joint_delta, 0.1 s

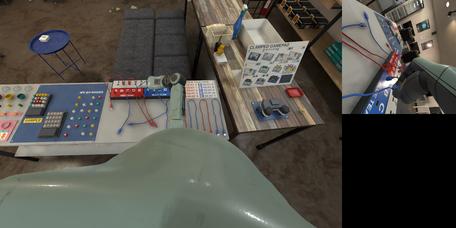R joints -10 22 78 51 -75 -105, 662 273 99, 46 30 -84, -25 95 20, 2, tips 21 41 148, 21 71 150, 9 54 77, -13 52 68. Torso joints 630. Base. Camera 92 14 861, 45 11 -88, 23 -97 0

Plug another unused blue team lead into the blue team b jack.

R499503470505518478498t501505499i501493498m500500500r500500499
